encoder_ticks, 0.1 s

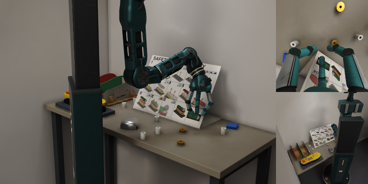R joints -18 -4 113 -41 -96 -125, 361 6 155, -10 -11 -99, -66 75 -2, 34, tips 0 -25 152, 22 13 152, -22 13 152. Torso joints 776. Base. Camera -245 -1390 662, 23 94 -27, 97 -24 0
1840,2007,3334,1583,954,621,34,0,-25,152,22,13,152,-22,13,152,776,0,0,2048

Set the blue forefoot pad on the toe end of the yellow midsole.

1840,2007,3335,1583,955,621,34,0,-25,152,22,13,153,-22,12,152,776,0,0,2048
